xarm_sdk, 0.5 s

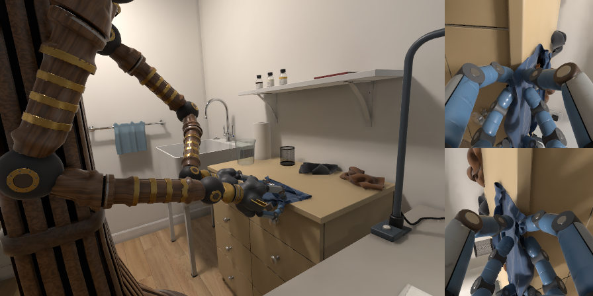R 530 -214 150, 93 0 -37, -26 70 -66, 28, tips 0 -24 179, 21 -2 178, -1 24 178, -24 0 179. L 531 -54 149, 93 -1 -38, 27 71 65, 24, tips 0 22 178, 24 0 179, 0 -22 178, -22 0 179. Base. Camera 0 -781 494, 48 86 -18, 86 -50 -7
right.set_servo_cartesian([529.6, -213.6, 149.7, -119.6, 40.8, -110.5])
right.set_gripper_position(123)
right.move_thumb(0.0, -24.3, 178.7)
right.move_index(21.5, -1.5, 177.6)
right.move_middle(-0.7, 23.6, 178.5)
right.move_ring(-23.7, -0.2, 178.6)
left.set_servo_cartesian([530.5, -53.7, 148.9, 120.0, 41.1, 110.1])
left.set_gripper_position(106)
left.move_thumb(0.0, 21.9, 178.3)
left.move_index(23.5, 0.1, 178.8)
left.move_middle(0.2, -22.0, 178.5)
left.move_ring(-22.3, 0.3, 178.6)
base.move(0.0, 0.0, 0.0)

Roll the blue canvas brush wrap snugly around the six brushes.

right.set_servo_cartesian([528.3, -213.4, 151.8, -119.6, 40.7, -110.5])
right.set_gripper_position(78)
right.move_thumb(0.0, -19.3, 178.7)
right.move_index(18.4, 0.0, 179.0)
right.move_middle(-0.3, 19.0, 178.8)
right.move_ring(-18.4, -0.2, 178.7)
left.set_servo_cartesian([529.0, -52.8, 151.5, 119.9, 41.1, 110.1])
left.set_gripper_position(74)
left.move_thumb(0.0, 18.9, 177.3)
left.move_index(18.5, 0.1, 176.8)
left.move_middle(0.2, -18.0, 176.5)
left.move_ring(-17.3, 0.3, 176.6)
